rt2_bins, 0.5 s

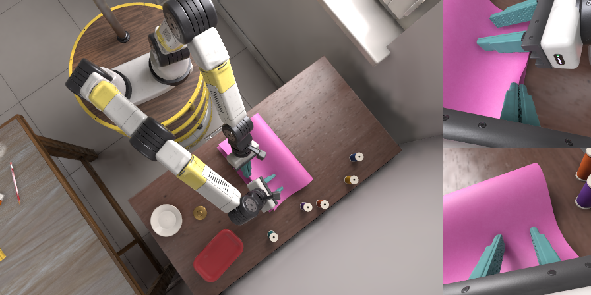R 696 308 27, -7 61 -79, 99 11 0, 44. L 615 224 50, 53 -5 -85, 24 -95 21, 2. Camera 612 124 1188, -11 5 -99, 42 91 0

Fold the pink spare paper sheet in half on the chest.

0 128 128 120 128 128 128 153 128 128 128 128 128 128 189
